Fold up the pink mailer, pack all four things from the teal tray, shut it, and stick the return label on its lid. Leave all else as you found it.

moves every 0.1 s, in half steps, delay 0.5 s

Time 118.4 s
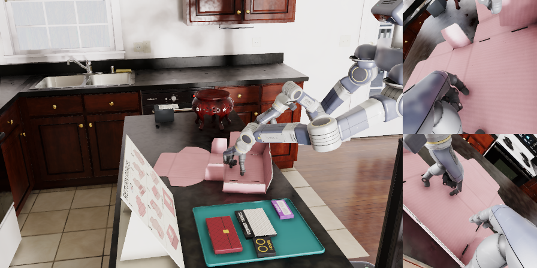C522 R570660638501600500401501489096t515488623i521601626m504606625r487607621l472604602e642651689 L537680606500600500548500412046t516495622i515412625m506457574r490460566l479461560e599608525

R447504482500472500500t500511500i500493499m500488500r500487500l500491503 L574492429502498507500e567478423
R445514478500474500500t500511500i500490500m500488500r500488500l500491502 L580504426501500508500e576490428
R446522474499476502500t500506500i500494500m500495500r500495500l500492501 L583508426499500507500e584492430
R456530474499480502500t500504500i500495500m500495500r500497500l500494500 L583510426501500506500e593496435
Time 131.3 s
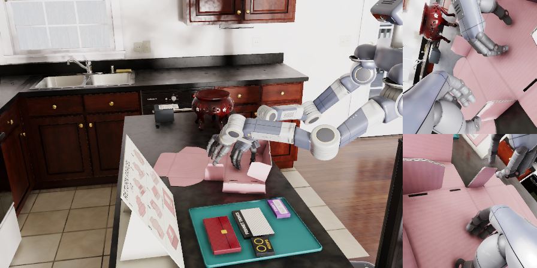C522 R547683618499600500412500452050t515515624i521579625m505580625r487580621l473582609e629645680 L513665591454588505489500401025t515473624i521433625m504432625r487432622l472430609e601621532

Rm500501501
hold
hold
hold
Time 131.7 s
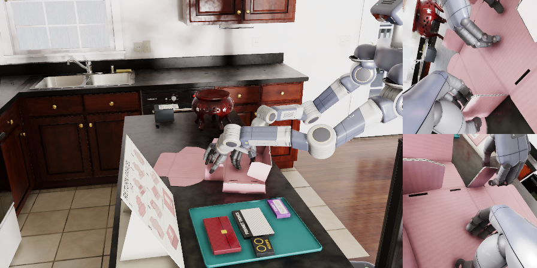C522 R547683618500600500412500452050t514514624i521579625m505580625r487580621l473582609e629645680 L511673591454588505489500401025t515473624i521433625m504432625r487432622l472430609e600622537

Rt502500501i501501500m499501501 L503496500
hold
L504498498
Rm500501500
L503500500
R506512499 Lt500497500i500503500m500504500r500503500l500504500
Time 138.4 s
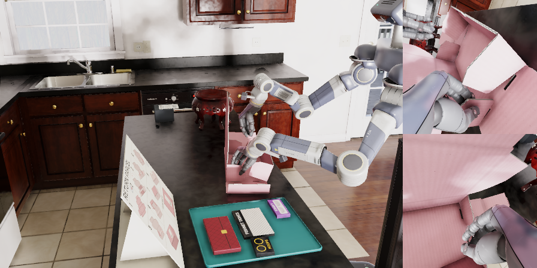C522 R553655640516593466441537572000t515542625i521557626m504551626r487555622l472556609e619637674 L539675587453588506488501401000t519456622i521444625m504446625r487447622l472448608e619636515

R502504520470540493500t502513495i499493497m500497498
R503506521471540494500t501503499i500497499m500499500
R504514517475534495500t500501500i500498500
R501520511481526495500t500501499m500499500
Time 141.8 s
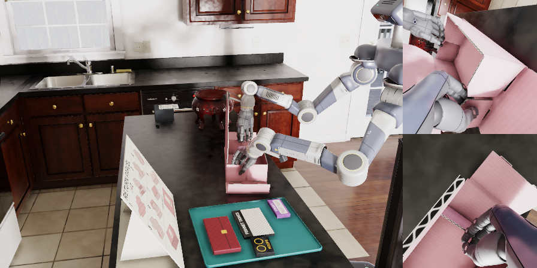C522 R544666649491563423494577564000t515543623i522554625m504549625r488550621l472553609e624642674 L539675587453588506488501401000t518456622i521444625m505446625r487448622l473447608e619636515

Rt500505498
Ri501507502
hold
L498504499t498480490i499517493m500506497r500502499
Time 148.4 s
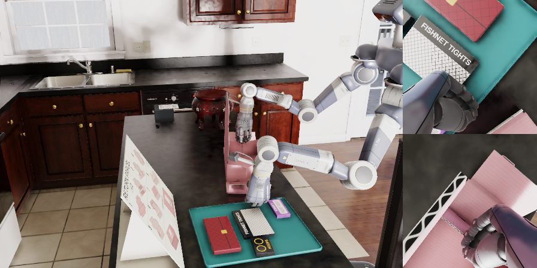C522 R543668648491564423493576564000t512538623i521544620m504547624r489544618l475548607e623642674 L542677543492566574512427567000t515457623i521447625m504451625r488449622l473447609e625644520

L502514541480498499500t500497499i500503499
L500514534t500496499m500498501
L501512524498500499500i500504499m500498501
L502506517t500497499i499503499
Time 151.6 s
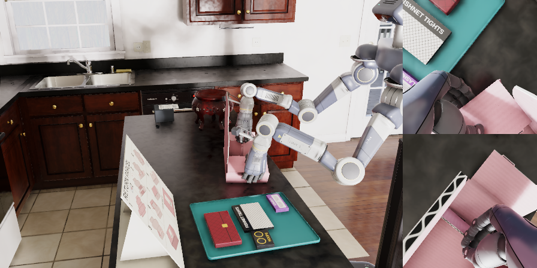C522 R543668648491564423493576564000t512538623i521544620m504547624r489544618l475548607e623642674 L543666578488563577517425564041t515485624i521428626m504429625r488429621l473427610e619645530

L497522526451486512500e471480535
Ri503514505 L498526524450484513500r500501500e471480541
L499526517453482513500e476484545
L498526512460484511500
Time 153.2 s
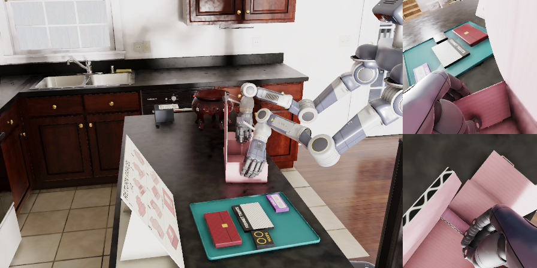C522 R543668649490563423493577564000t512538623i521545620m504547624r489544618l475548607e623642674 L542675587460592499502502600021t516474624i521440624m504437624r487435621l473437610e607636553

L495508481483490502500t499501500i500489501m500490501r500489500l500488500
L497508479484492500500i500491501r500491501l500488500
L497510479484492500500t499500500i500493500m500493501r500493501l500490500
L497510482486492501500t499500501i500493500m500493501r500493500l500493499
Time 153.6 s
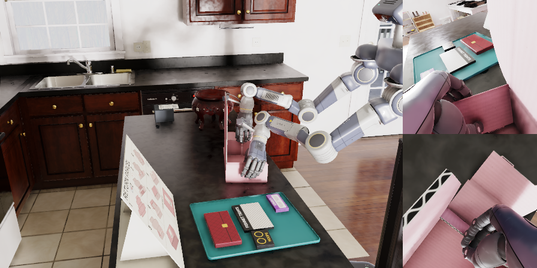C522 R543668649490563423493577564000t512538623i521545620m504547624r489544618l475548607e623642674 L542675585458590485496514599032t516482624i521435625m504434624r487434621l473435610e606635558

L498510480486492501500t499499501i500494500m500494501l500495499
L498510480487492500500t500499501i500493500m500493500r500494500l500494500
L498510480490494499500
Ri502514506 L497512482493496499500t499496501i500495500m500494500r500494500
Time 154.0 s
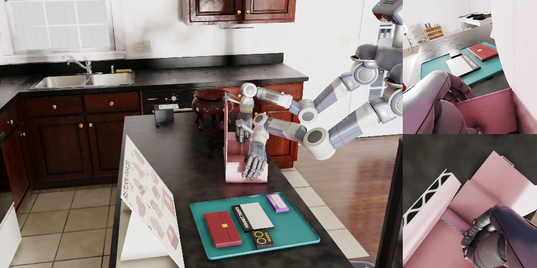C522 R543668649490563423493577564000t512538623i521545620m504547624r489544618l475548607e623642674 L542675583458587474491524597051t515491624i521424626m504425625r487423621l473421610e606634561

R503522497 L498514480493494499500r500496500l500498499
R503518497 L498516480491494498500i500502500m500501500r500503500l500503500
R503514497 L497518482t499487501i500506500m500504500r500508500l500507500
R503510497 L498518483t499486501l500506500
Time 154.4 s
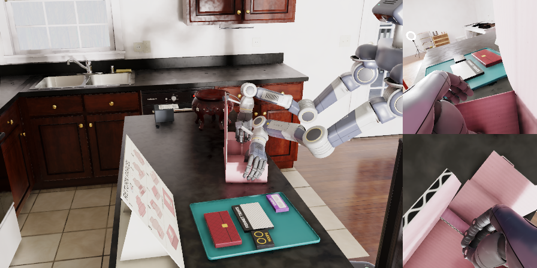C522 R543668649491563423493577564000t512538623i521545620m504547624r489544618l475548607e623642674 L542675582457584466487531594068t515499624i521416625m504416625r487416621l472412609e606634563

Rt500503499i502512504 L500518484
Rt500503499 L500518484
L500520484
R503512497 L500524484
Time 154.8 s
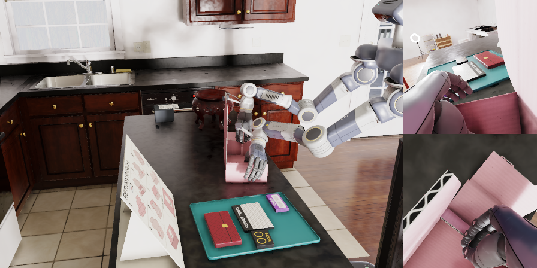C522 R543668649491563423493577564000t512538623i521546621m504548624r489545619l475549608e623642674 L542676580458583463485534593075t516504624i521414625m504413625r487414622l472413609e606634564

R503510497 L500528484
Rt500503499i502510504 L500532484
R503510497 L500538484
R503510497 L499540486t498493500i500503500m500503500r500503500l501502500
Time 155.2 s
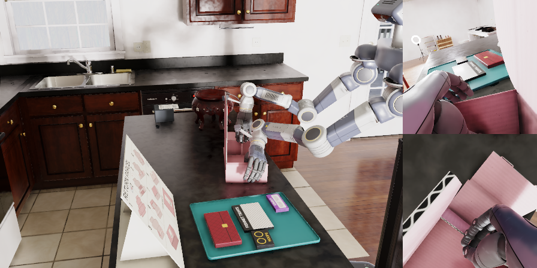C522 R543667649491563423493577564000t512539623i521547622m504549625r488546619l475550608e623642674 L542677580459583463486534593067t517499624i521419625m504416626r487420622l472418609e606634565

Rt500503500i501508503
L497536485t498493500i500503500m500503500r500503500l501503500
Ri501507502 Lt497497500i500496500m500498500r500494500l501494500
Li500495500
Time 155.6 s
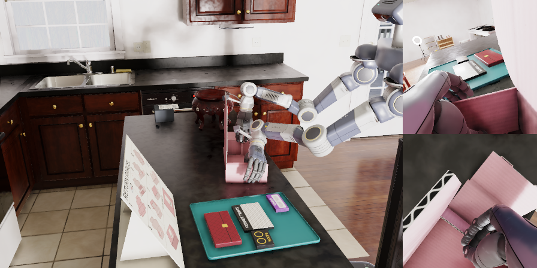C522 R543667649491563423493577564000t512539623i522548622m504550625r488546620l474551608e623641674 L543678580462584463486535593061t517494625i521419625m504416626r487420622l471418609e606633566

Rt500503499 Lt497496500l502494500
Ri501506502 Lt497496499
Lt496495499
hold
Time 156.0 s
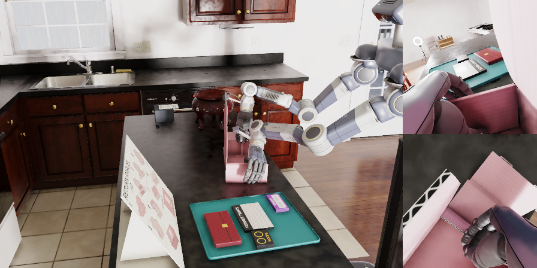C522 R544667649490563423493577564000t512540623i522550623m504550625r488547620l474551609e623641674 L543678580463586463487534593057t517492625i521421625m504419626r487422622l471421609e606633566

Lt497494500
Lt497494500
hold
Rt499503500i500505503 Lt497493500
hold
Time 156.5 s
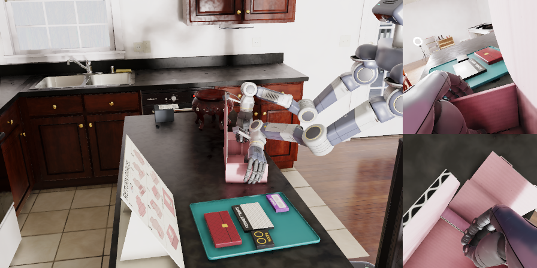C522 R544667649490563423493577564000t512541623i522549623m504550625r488547620l474551609e623641674 L543679580464586463487534593061t515492624i521417625m504416626r487416622l471414610e606633566

Ri500505502
Lt498492500
Rt500503499
hold
Ri500504501
Rt500503499 Lt498492500
hold
L498532483t498493500i500498500m500498500r500498500l502498500
L497526485e505506497
L497516485t498494500i500497500m500497500r500497500l502498499
Rt500504499 L497508485t498495500
Ri500504502 L497502487t498496500i500497500m500497500r500497500l501497499
L497494487t499496500l501499500
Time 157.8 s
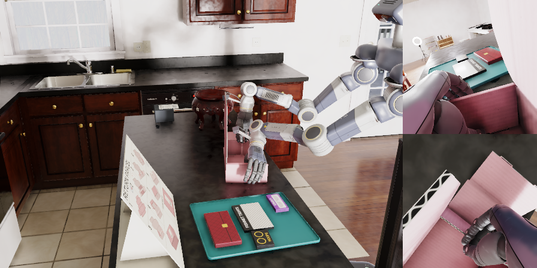C522 R544667649491563423493577564000t511541624i521550623m504551625r488546620l474551609e623641674 L543679580463586464487534593060t515492625i521417625m504416626r487416622l471414610e606633566

L499490489
Rt500504499 L499494489t501495500l501500500
L499500489499500504500t502498500r500504500l500502500
L501504490t503494500i500503500m500502500r500506500l500504500
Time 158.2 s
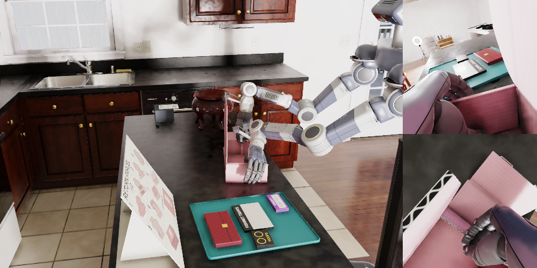C522 R543667649491563423493577564000t511541624i521549623m504551625r488546620l474551609e623642674 L543678580462585463487534593064t514493625i521414626m504413626r487413622l472412609e605633565

R504508498 L501508493t504488500i500505500m500503499
R504498498 L501512493t503482500i500508500m501504499
R504488498 L499514492t503482500m500503500
R504480498i500502501 L501512490t503480499i500507500m500505500r500503500l500503500
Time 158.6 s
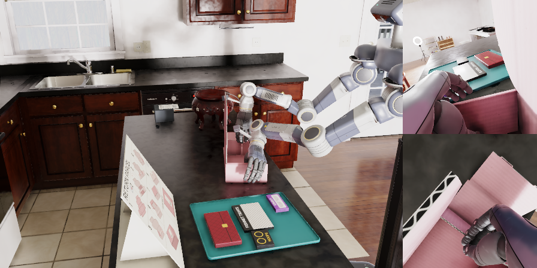C522 R543667649491563423493577564000t511541624i520549623m504551625r488546620l474551609e623642674 L542677579460583462485535593068t512495624i521412626m504411626r487411622l472411609e606633564

R494478498 Lt502499500i500497500m500500501r500498500l500498500
R462484499 Lt502502500i500495500m500499500
R439496501500498500500i500499500 Lt501509500l501497500
R457508501 Lt501505500
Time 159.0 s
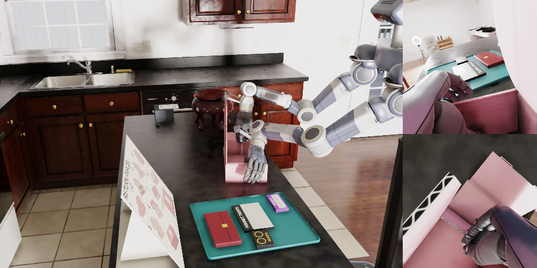C522 R543666649491563423494577564000t511542624i521551624m503551625r488548621l473552609e623641674 L542677580460584463486534593061t513493624i521418626m504415625r487417622l472415609e606633564

R487516500 Lt500503499
R501518498
R504516498
R504512498 Lt500499500
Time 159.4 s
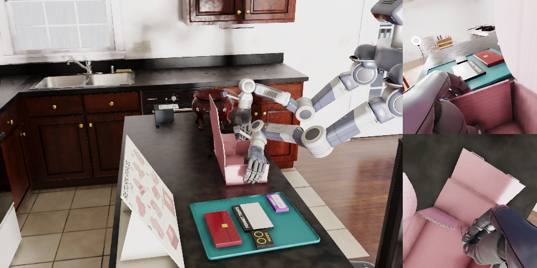C522 R540663649491563423494577564000t512542624i521553625m503551626r487551622l472553609e620638674 L542678579460584463486534593055t515488625i521418626m504416625r487416622l472414609e606634564

R506512499
R506512499 Lt499498501
R507510498 L501512493t499496501r500504500l500503500
R507510498t500504499 L501516493t500492500i500503500m500501500r500506500l500506500
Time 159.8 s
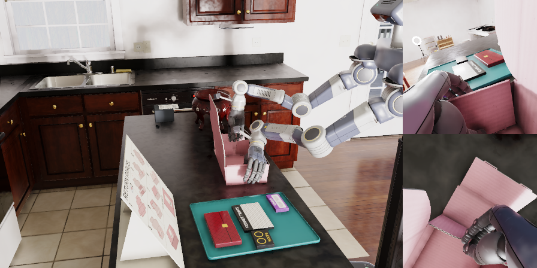C522 R534665649492563423493577564000t512542624i521551624m503551626r488550621l472553609e617634673 L542678579460584463486534593063t516494624i521416626m504416625r487415622l472413609e606633564

R504510498 L501520493t500487500i500505500m500503500
L499522494t500483498i500508499m500504499
L501526493t499501500i500498500m500500501r500496500l501496500
L501530490t499503500m500498501l501495500
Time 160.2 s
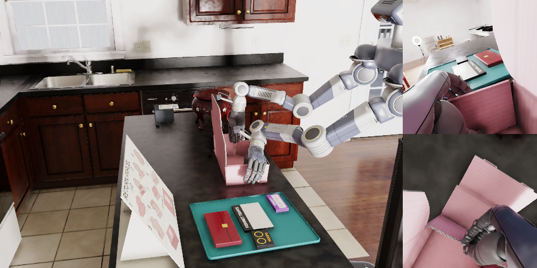C522 R535667649492563423493577564000t511541624i520548623m503551626r487551621l472553609e617635673 L542678579460584463486534593062t516493624i521416626m504416625r487415622l472413609e606633564

L501532490t498504500
R500506497 L499536492
L499538492
L499538492t500499500
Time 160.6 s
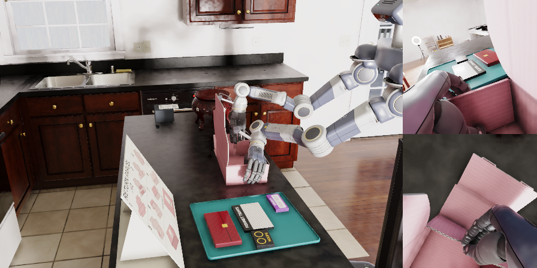C522 R536668649491563423493577564000t511541624i521548623m504551626r487551622l472553609e618636673 L542678580461585464487534593051t516487625i521422625m504419625r487421622l471419609e606633565

hold
hold
L499526489493492515500t500501500i500498500m500499500r500498500l501498500
L500518484493488515500t500503500i500497500m500497500r500496500l502498500
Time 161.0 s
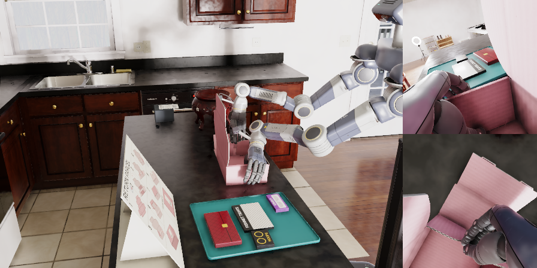C522 R536668649491563423493577564000t511541624i521549624m504551626r487551622l472553609e618636673 L542679579463586464488534593059t515491625i521417626m504416626r487416622l471415609e606633565

L500508482492486516500i500497500
L500500484493486515500t501503500i500497500m500496500r500497500l502498500e498492509
L500494487495488512500e480466502
L501490483497486510500l501498500e470446498
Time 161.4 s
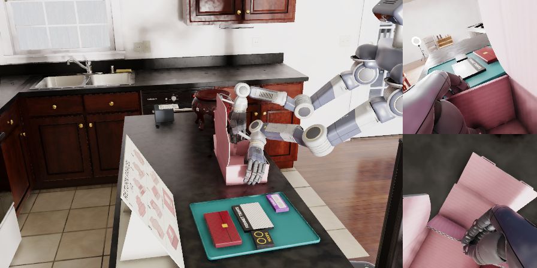C522 R536668649491563423493577564000t511541624i521549624m504551626r487551622l472553609e618636673 L543679580464586465488533594058t515490624i521417626m504416626r487416622l471415609e606633565

R504502498 L503490481i500499500l500498499e477460499
L503496487496494505500r500502500l500501500e493484505
L504504493t500493500i500502500m500502499r500505500l500503500
L504508495t501488500i500505500m500503499l499502499
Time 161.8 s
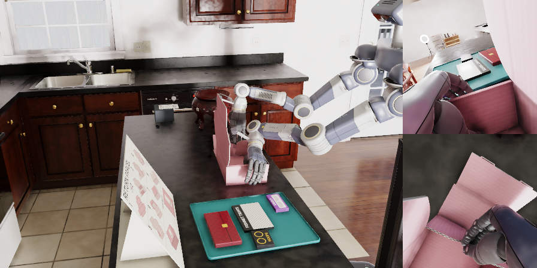C522 R536668649492563423493577564000t511541624i520548623m504551626r487551622l472553609e618636673 L543678578465585460479534592068t514496624i521413626m504413626r487412622l472412609e603629566

L504510495t501482500i500508500m500504499
L502514494t500486500i500505500
Rt501506498i500501500m501495499r500496500l500497500 L502518494t500485500i500504500m500502500
Rt501508498l500496500 L502522494t500486499
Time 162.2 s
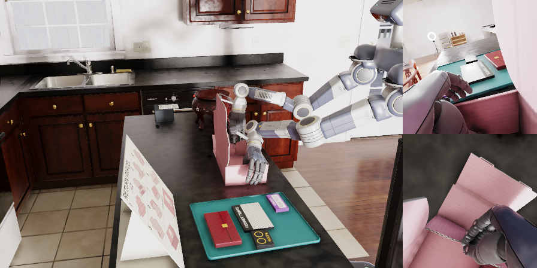C522 R536668649492563423493577564000t511541624i521549624m503551626r487551622l472553609e618636673 L542677575465583457473535590070t515497624i521412626m504412626r487412622l473413610e600624566

Rt502508498i500499500r500498499 L504524493t500484498i500505499m500505500r500503500l501502500
Rr501498499 L502528491t499499500i500496500m500500501r500499500l501499500
L503532490i500495500r500499500
Rt502508497r500499500 L502536491t497499500
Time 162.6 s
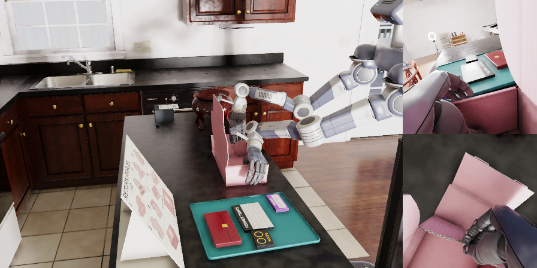C522 R536668649491563423493577564000t511542624i521550624m503551626r487551622l472553609e618636673 L543677576465584458473535590060t515492625i521419626m504415625r487417622l472416609e601624566

L502542491
Rt502508497 L502544491
Rm500499498r500503500l500504500 L501544493t497496500
Rt503509497i500498499m500498498
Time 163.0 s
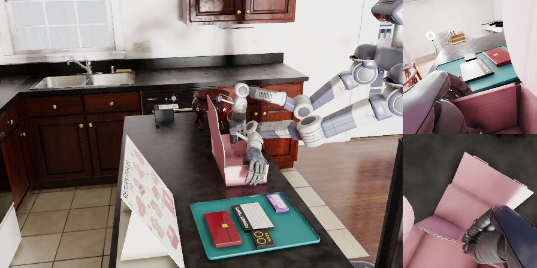C522 R536668649492563423493577564000t513542625i521551625m504550626r487548621l472549609e618636673 L543678576466585459475534591055t517490624i521422625m504419625r487418622l471416609e601624566

Rt503511497i500497499r500502500 Lt498496500
Rt503512496i500496498m500496498 Lt498496500
Rt503512496i499495498 L501540490
Rt503513495r500499500 Lt498495499
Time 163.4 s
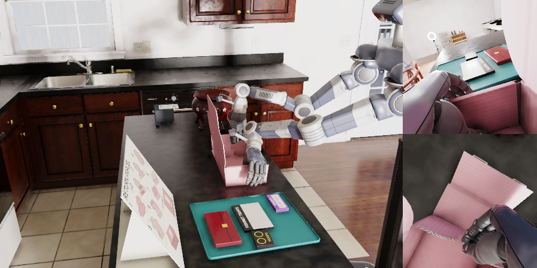C522 R537668649492563423493577564000t513543624i521552625m504550626r487547621l472549609e618636673 L543679576469586459475534591060t516492624i521417625m504416626r487416622l471415609e601624568

Rt502509497i499497499m501497498r500500499 L499536492t498496499i500499500r500499500l502498500
Rt502503499i500499500m500498499r500501500 L495510496492496516500m500499500
Rt502502499i500499500m500498499r500501500 L493480502496494517500t499497500i500503500m500503500r500503500l502503500
Ri500499500 L492466506507500516500t501494500i500503500m500502499r500506500l502507500
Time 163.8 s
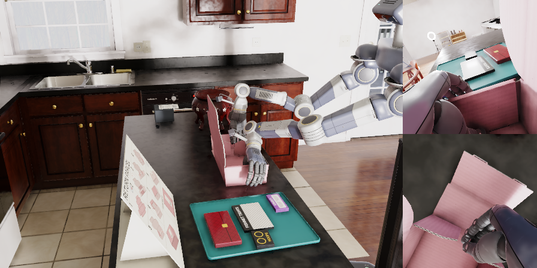C522 R537668649492563423493577564000t514544624i521552625m504551626r487550621l473553609e618636673 L543679576470587460476533591059t515491625i521417625m504416626r487416622l471415609e601624567

L497460510519508511500t502489500i500505500m500503499
Ri500499499 L502454507527512505500t502484498i500508499m500505499e487482437
L503452505527512502500t501499500i500503500m500503500e488478443
L502470501516508503500t500500501i500502500
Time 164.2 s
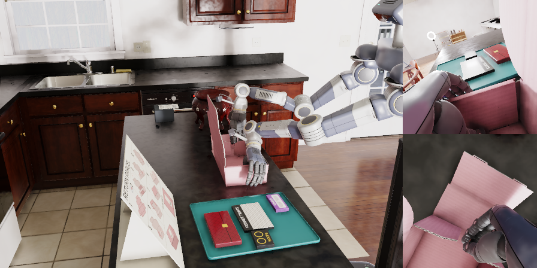C522 R536669649492563423493577564000t513544624i521553625m504552626r487550621l473553609e618636673 L542679576469587461475532591059t513490624i521416625m504416626r487416622l471413609e601624567

L500490500504502501500t500507502i500499501m500501501
L500500500
Lt500503500
Rt502504499
